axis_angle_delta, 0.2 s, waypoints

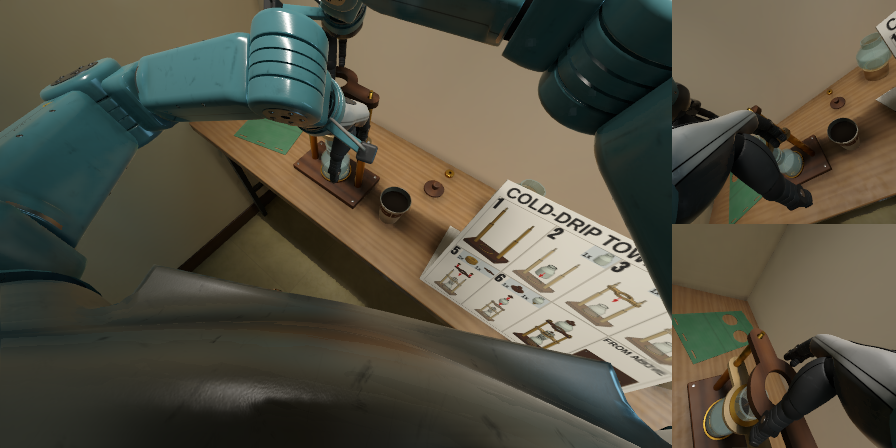R 583 110 1070, 1 3 -100, 99 11 1, 96, tips 15 -12 123, 22 106 124, 4 106 126. L 412 50 1033, 0 0 -100, -96 29 0, 79, tips 15 0 125, 21 -93 125, 4 -93 125. Base. Camera 126 12 1350, 43 9 -90, 20 -98 0

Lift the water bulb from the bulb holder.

right position: 0.0 0.0 0.6; thumb: 0.0 0.0 0.0; index: 0.0 0.0 0.0; middle: 0.0 0.0 0.0
left gripper: 7.9; thumb: 0.0 0.0 0.0; index: 0.0 0.0 0.0; middle: 0.0 0.0 0.0
base: 0.0 0.0 0.0
